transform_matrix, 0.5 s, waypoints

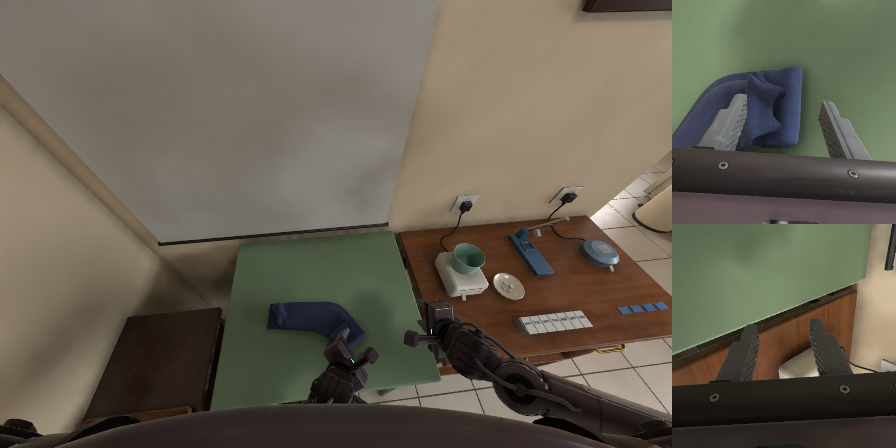R 367 -231 915, 64 7 -77, 76 9 64, 45. L 307 -48 839, 63 -25 -74, -71 -56 -42, 64. Base. Head 0 50. Camera 130 -4 1562, 64 0 -76, 0 -100 0
right matrix: -0.115 0.762 0.637 0.367 0.993 0.088 0.075 -0.231 0.001 0.642 -0.767 0.915; gripper: 0.045
left matrix: 0.308 -0.712 0.631 0.307 -0.790 -0.561 -0.248 -0.048 0.530 -0.422 -0.736 0.839; gripper: 0.064
base: 0.000 0.000 0.000
head: 0.001 0.869

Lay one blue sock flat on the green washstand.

right matrix: -0.116 0.762 0.638 0.366 0.993 0.089 0.074 -0.229 0.000 0.642 -0.767 0.916
left matrix: 0.307 -0.713 0.631 0.321 -0.789 -0.561 -0.251 -0.043 0.533 -0.421 -0.734 0.810
